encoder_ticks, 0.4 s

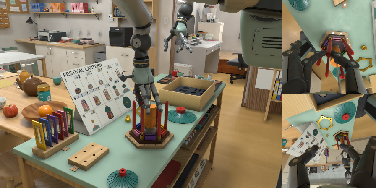R joints 124 76 -124 97 -70 32 -50, 503 -395 1127, 11 48 -87, -97 24 1, 59, tips 0 -39 145, 23 102 130, 0 37 146, -23 102 129. L joints 98 17 -113 105 -69 5 -35, 450 54 979, -5 2 -100, 84 -53 -5, 7, tips 0 12 144, 23 -78 145, 0 -12 146, -23 -89 140. Torso joints 846. Base. Camera 78 792 1310, 43 -84 -33, -89 -46 1
3459,2910,640,3154,1249,2414,1476,59,0,-39,145,23,102,130,0,37,146,-23,102,129,3161,2239,761,3247,1263,2102,1651,7,0,12,144,23,-78,145,0,-12,146,-23,-89,140,846,0,0,2048

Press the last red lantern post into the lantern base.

3459,2910,640,3155,1249,2414,1476,59,0,-39,145,23,102,130,0,37,146,-23,102,130,3151,2229,753,3237,1263,2090,1651,0,0,-13,129,23,-78,145,0,27,120,-23,-89,140,846,0,0,2048
